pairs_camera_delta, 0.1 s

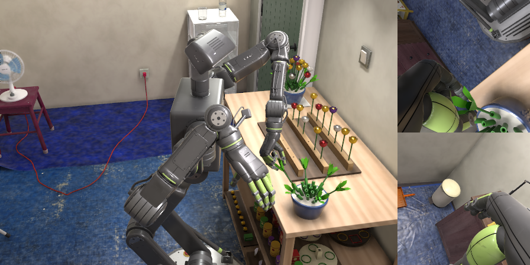R 139 157 1090, 1 85 53, 76 34 -55, 96, tips 15 -12 123, 21 106 124, 4 106 125, -13 107 122, -28 104 102. L 312 127 1607, 57 81 14, 82 -57 -3, 9, tips 15 -29 124, 15 -62 125, 7 -44 64, -10 -41 58, -22 -41 53. Base. Camera 1149, -2 -85 -53

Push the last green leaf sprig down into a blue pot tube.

R: position x=+0 y=+0 z=+0 rotation rx=-0.1 ry=+0.0 rz=+0.0 thumb thumb_x=+0 thumb_y=+0 thumb_z=+0 | L: position x=+5 y=+6 z=+1 rotation rx=+0.0 ry=+0.1 rz=-0.1 grip=-9 thumb thumb_x=+0 thumb_y=-6 thumb_z=-1 index index_x=+0 index_y=+6 index_z=-2 middle middle_x=+0 middle_y=+0 middle_z=+0 ring ring_x=+0 ring_y=+0 ring_z=+0 little little_x=+1 little_y=+1 little_z=+0 | base forward=+0 left=+0 turn_left=+0.0
